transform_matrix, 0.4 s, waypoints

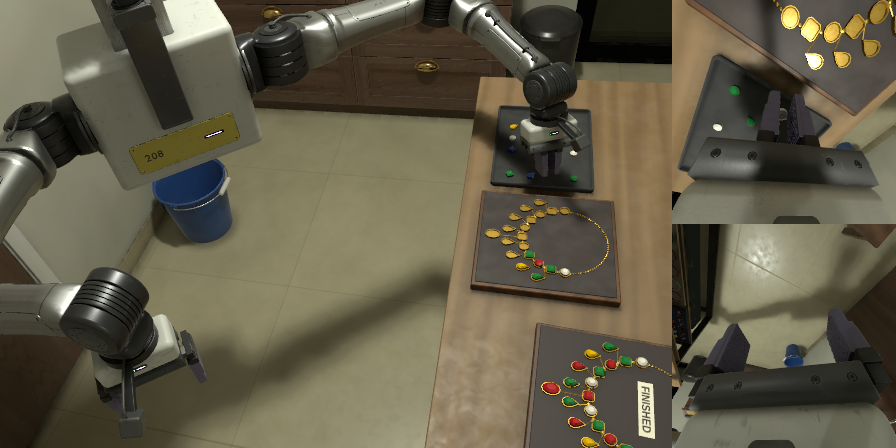R 603 -151 1054, 0 0 -100, 0 -100 0, 94. L 374 652 870, 25 -6 -97, -25 -97 -1, 13. Camera 1068 -1 1742, -65 18 -74, 40 91 -13
right matrix: 1.000 0.000 0.000 0.603 0.000 -1.000 -0.001 -0.151 0.000 0.001 -1.000 1.054; gripper: 0.094
left matrix: 0.934 -0.254 0.250 0.374 -0.247 -0.967 -0.060 0.652 0.257 -0.005 -0.966 0.870; gripper: 0.013

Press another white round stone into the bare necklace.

right matrix: 1.000 0.000 0.000 0.603 0.000 -1.000 0.000 -0.151 0.000 0.000 -1.000 1.054
left matrix: 0.904 -0.350 0.246 0.472 -0.337 -0.937 -0.092 0.548 0.263 0.000 -0.965 0.870; gripper: 0.000
